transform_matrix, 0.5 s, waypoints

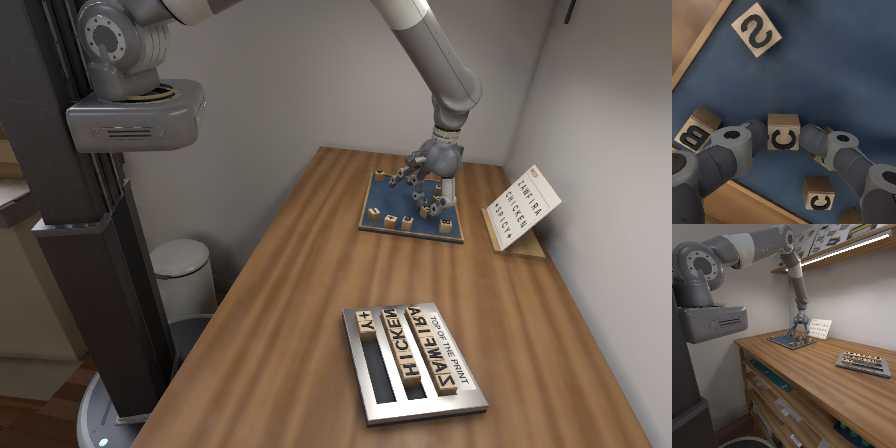R 693 -60 44, -1 5 -100, -28 96 5, 22, tips 0 -24 176, 30 118 162, 0 21 178, -30 115 165. Base. Camera 282 -809 484, 19 83 -53, 98 -20 5
matrix: -0.961 -0.276 -0.014 0.693 -0.276 0.960 0.053 -0.060 -0.001 0.055 -0.998 0.044; gripper: 0.022; thumb: 0.000 -0.024 0.176; index: 0.030 0.118 0.162; middle: 0.000 0.021 0.178; ring: -0.030 0.115 0.165
base: 0.000 0.000 0.000

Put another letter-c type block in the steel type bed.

matrix: -0.978 -0.206 -0.007 0.685 -0.207 0.977 0.053 -0.077 -0.004 0.053 -0.999 0.091; gripper: 0.008; thumb: 0.000 -0.020 0.175; index: 0.030 0.112 0.167; middle: 0.000 0.016 0.177; ring: -0.030 0.114 0.166
